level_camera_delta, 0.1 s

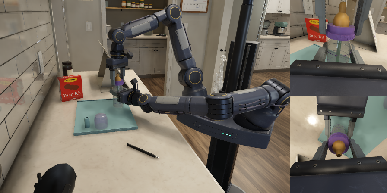R -130 330 1011, 0 100 0, -59 0 -81, 57. L -137 384 1019, -70 0 72, 72 1 70, 54. Base. Camera 480, 1 38 93, 100 -3 0

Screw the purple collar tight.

R500500501500554500489 L500500500500500500490 B500500500
